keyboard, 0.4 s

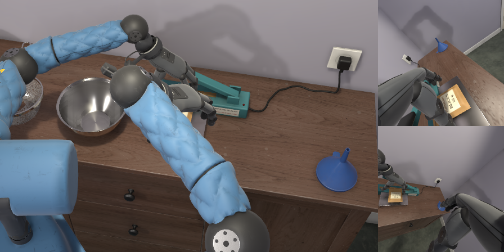R 2 873 656, 0 100 0, 81 0 58, 96, tips 17 -13 122, 29 106 124, 6 107 125, -18 107 121. L -17 1153 977, -6 100 -2, -99 -5 10, 96, tips 17 13 122, 29 -106 123, 6 -107 124, -18 -107 121. Camera 1303, 2 80 60, 100 -3 0

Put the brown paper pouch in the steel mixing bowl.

L> d16 f50 s2 e3 l3
